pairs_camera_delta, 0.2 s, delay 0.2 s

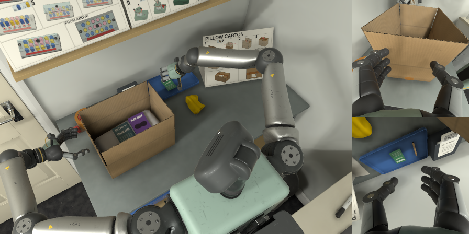R -28 -212 1390, -33 7 94, -93 14 -34, 51, tips 0 -37 145, 23 32 147, 0 32 146, -23 31 147. L -410 108 1168, 74 -26 62, 60 66 -45, 89, tips 0 54 145, 23 -53 147, 0 -53 146, -23 -53 147. Camera 1258, 1 -56 -83

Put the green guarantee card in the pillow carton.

R: position x=+17 y=-7 z=+126 rotation rx=+5.3 ry=-1.7 rz=+2.3 grip=-7 thumb thumb_x=+0 thumb_y=+3 thumb_z=+0 index index_x=+0 index_y=-2 index_z=+0 middle middle_x=+0 middle_y=-1 middle_z=+0 ring ring_x=+0 ring_y=-1 ring_z=+0 | L: position x=+0 y=+0 z=+0 grip=+1 thumb thumb_x=+0 thumb_y=+0 thumb_z=+0 index index_x=+0 index_y=-1 index_z=+0 middle middle_x=+0 middle_y=+0 middle_z=+0 ring ring_x=+0 ring_y=+0 ring_z=+0
